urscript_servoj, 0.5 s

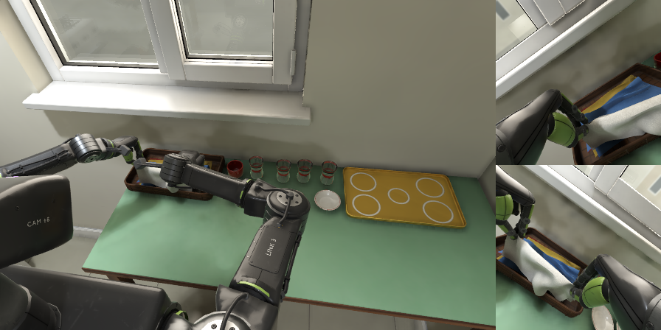R joints 75 15 -84 91 -149 74 -100, 570 44 116, 16 12 -98, 98 5 17, 0, tips 17 38 124, 17 51 126, 5 47 124, -10 43 56, -22 42 51. L joints 75 51 -82 92 50 -48 53, 618 231 109, 16 -13 -98, -98 5 -17, 0, tips 18 -31 124, 25 -45 124, 6 -44 124, -10 -43 56, -22 -42 51. Torso joints 381. Base. Camera -38 -289 819, 68 15 -71, 17 -98 -5
servoj([1.3081, 0.2553, -1.4628, 1.5941, -2.5952, 1.2944, -1.7469]) # right
rq_move(255) # right
set_thumb([0.017, 0.038, 0.124]) # right
set_index([0.017, 0.051, 0.126]) # right
set_middle([0.005, 0.047, 0.124]) # right
set_ring([-0.010, 0.043, 0.056]) # right
set_little([-0.022, 0.042, 0.051]) # right
servoj([1.3042, 0.8841, -1.4357, 1.6071, 0.8693, -0.8302, 0.9217]) # left
rq_move(255) # left
set_thumb([0.018, -0.031, 0.124]) # left
set_index([0.025, -0.045, 0.124]) # left
set_middle([0.006, -0.044, 0.124]) # left
set_ring([-0.010, -0.043, 0.056]) # left
set_little([-0.022, -0.042, 0.051]) # left
set_torso([0.381])
set_base([0.000, 0.000, 0.0000])

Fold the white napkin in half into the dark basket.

servoj([1.2957, 0.2419, -1.4721, 1.5160, -2.6007, 1.2316, -1.7718]) # right
set_thumb([0.018, 0.063, 0.113]) # right
set_index([0.020, 0.035, 0.119]) # right
set_middle([0.005, 0.038, 0.118]) # right
set_little([-0.021, 0.042, 0.051]) # right
servoj([1.2897, 0.8484, -1.4383, 1.5372, 0.8733, -0.7965, 0.8955]) # left
set_thumb([0.018, -0.056, 0.115]) # left
set_index([0.019, -0.035, 0.119]) # left
set_middle([0.004, -0.035, 0.119]) # left
set_little([-0.021, -0.042, 0.051]) # left
set_base([0.000, 0.000, 0.0003])
